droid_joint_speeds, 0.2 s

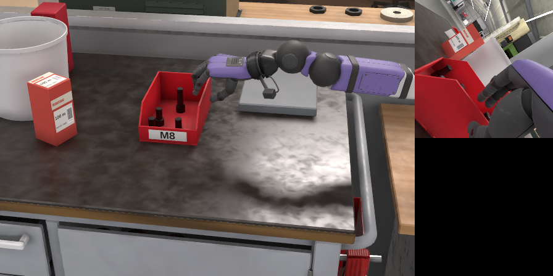R joints -10 13 95 19 -38 -23, 639 36 1055, 52 -23 -82, 86 15 50, 31, tips 15 24 122, 21 70 123, 4 70 123, -13 70 119, -28 72 107. Torso joints 422. Base. Camera 416 1378 1735, 14 -85 -51, -99 -16 -1

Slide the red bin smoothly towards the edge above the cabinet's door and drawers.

[0.02, -0.01, -0.21, -0.07, 0.20, 0.09, 0.75, 0.000, 0.005, 0.000, 0.000, -0.016, 0.000, 0.000, -0.017, 0.000, 0.000, -0.017, 0.000, 0.000, -0.017, 0.000, 0.000, 0.000, 0.000, 0.00]
